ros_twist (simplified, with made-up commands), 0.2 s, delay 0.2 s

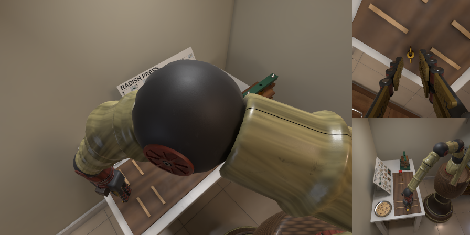R 279 602 72, 0 1 -100, -25 -97 -1, 31. Camera 47 335 801, 62 6 -78, -1 -100 -8

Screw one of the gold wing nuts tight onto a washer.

twist: {linear: {x: 0.002, y: -0.003, z: -0.064}, angular: {x: 0.00, y: 0.00, z: 0.00}}
gripper: {position: 0.031}
